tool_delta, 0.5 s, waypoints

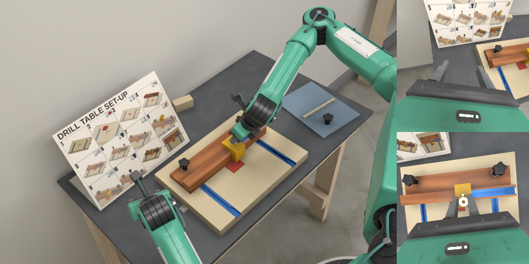R 53 1060 986, -34 89 31, 68 0 74, 23. L -220 994 706, -30 67 68, 92 2 38, 70. Base. Camera 2013, -5 72 69, 100 7 0

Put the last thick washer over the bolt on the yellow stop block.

R508500506501500499478 L500501500 B500499500
